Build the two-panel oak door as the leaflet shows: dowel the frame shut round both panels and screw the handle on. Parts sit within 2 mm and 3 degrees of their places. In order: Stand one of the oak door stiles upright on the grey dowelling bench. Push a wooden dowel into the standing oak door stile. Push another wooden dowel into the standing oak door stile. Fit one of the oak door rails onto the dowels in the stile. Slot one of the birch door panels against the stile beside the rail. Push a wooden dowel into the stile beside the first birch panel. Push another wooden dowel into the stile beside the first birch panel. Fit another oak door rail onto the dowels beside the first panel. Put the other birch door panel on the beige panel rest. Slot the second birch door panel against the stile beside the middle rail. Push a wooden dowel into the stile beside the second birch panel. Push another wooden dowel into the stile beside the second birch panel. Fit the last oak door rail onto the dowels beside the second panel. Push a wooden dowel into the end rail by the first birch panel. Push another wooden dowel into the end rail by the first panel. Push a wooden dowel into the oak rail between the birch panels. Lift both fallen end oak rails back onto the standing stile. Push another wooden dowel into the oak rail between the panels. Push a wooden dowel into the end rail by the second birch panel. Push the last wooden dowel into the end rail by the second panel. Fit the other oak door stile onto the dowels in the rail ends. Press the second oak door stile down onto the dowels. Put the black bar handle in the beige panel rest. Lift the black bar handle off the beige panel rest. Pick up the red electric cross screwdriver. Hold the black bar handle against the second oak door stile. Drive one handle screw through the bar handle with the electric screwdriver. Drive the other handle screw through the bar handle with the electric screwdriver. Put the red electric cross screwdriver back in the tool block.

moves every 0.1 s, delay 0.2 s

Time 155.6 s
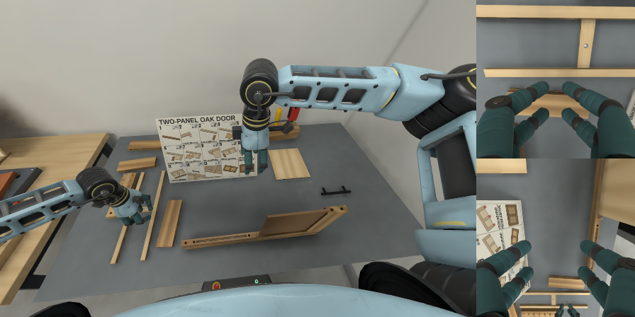C551 R513589321500600500510500401055t519464631i519536631m481536631r481464631e587534302 L415641302504600502491498600014t519515631i519485631m481484631r481515631e376559239

L431506512499499503500
L437510511
L450519509500500502500
L464525506
L481521503500501502500
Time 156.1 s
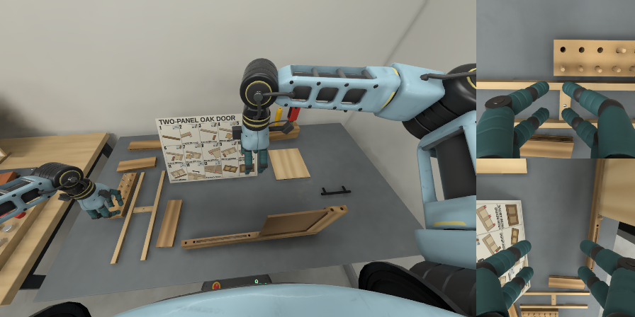C551 R513589321500600500510500401055t519464631i519536631m481536631r481464631e587534302 L385644308502600500490500600014t519515631i519485631m481484631r481515631e376558237

L493512500
hold
hold
hold
hold
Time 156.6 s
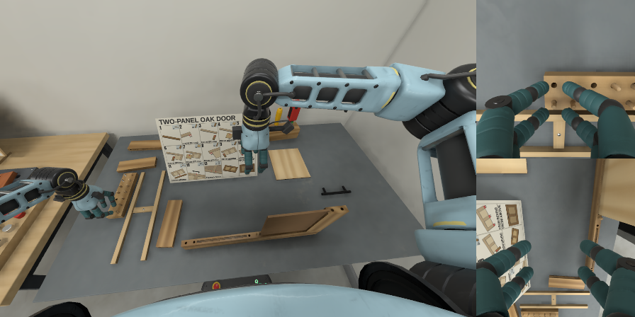C551 R513589321500600500510500401055t519464631i519536631m481536631r481464631e587534302 L375651309500600500491500600014t519515631i519485631m481484631r481515631e376561241

hold
hold
L502499500
L503499500
hold
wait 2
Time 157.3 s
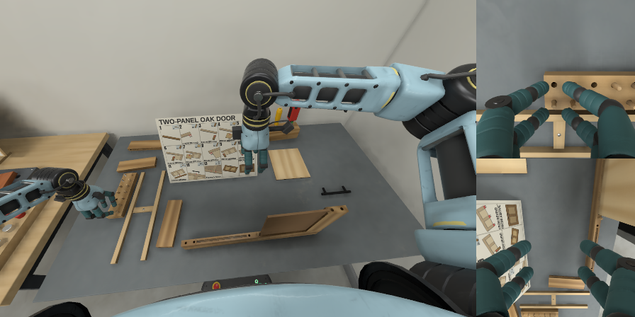C551 R513589321500600500510500401055t519464631i519536631m481536631r481464631e587534302 L375651309500600500491500600014t519515631i519485631m481484631r481515631e376561241

L502510498500499500500e501500507
L502520498e503506510
L502519498e503507510
Le502505506
R501500499 L501503499
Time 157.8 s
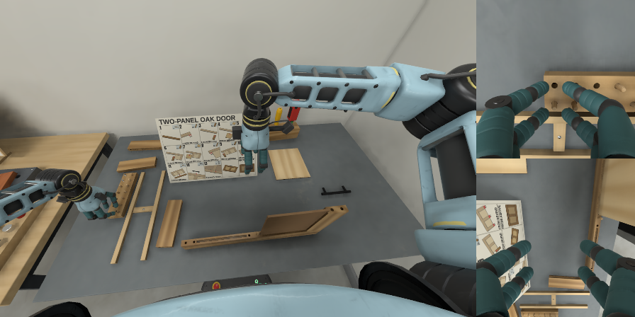C551 R513589321500600500510500401055t519464631i519536631m481536631r481464631e587534302 L376654309500600500491500600014t519515631i519485631m481484631r481515631e377561242

hold
hold
hold
hold
Lt500495500i500505500m500505500r500495500
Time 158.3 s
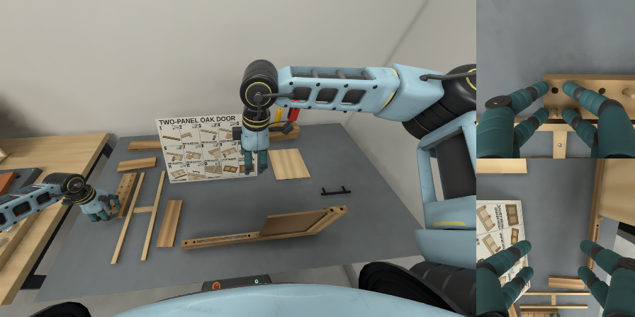C551 R513590321500600500510500401055t519464631i519536631m481536631r481464631e587534302 L376657309500600500490500600014t519515631i519485631m481484631r481515631e377562243

hold
Lt500495500i500501500m500505500
Lt500495500m500505500r500495500
Lt500495500m500505500r500495500
Lt500495500m500499500r500501500
